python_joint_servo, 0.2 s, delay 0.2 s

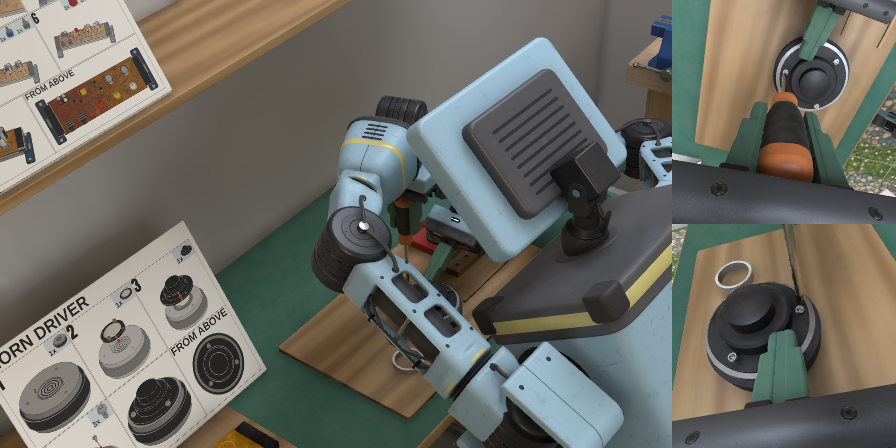R joints 106 54 -80 110 121 -46 -53, 488 -89 68, -1 84 -54, 100 1 1, 0. L joints 149 2 -96 74 -65 93 -14, 508 -46 205, 0 1 -100, -100 -9 0, 29. Torso joints 311. Base. Camera -456 1145 1360, 55 -58 -60, -76 -64 -7
right.servo_j([1.858, 0.936, -1.401, 1.924, 2.117, -0.800, -0.921])
right.gripper.move(0.000)
left.servo_j([2.593, 0.034, -1.669, 1.286, -1.130, 1.623, -0.242])
left.gripper.move(0.029)
torso.move(0.311)
base.move(0.000, 0.000, 0.000)

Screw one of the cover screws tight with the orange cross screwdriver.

right.servo_j([1.854, 0.930, -1.413, 1.919, 2.105, -0.802, -0.918])
left.servo_j([2.671, 0.016, -1.791, 1.279, -1.020, 1.551, 0.690])
left.gripper.move(0.000)
torso.move(0.313)
